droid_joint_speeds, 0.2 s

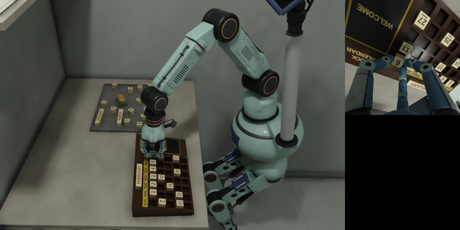R joints -30 26 98 -6 45 -55, 434 259 74, 4 3 -100, 2 100 3, 17, tips 0 -30 148, 8 6 147, -8 6 147. Torso joints 198. Base. Camera 443 1186 960, -7 -80 -60, -100 7 2

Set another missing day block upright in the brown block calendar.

[-0.18, -0.05, 0.20, -0.61, -0.25, 0.65, 0.98, 0.000, 0.000, 0.000, 0.000, 0.000, 0.000, 0.000, 0.000, 0.000, 0.000, 0.000, 0.000, 0.00]
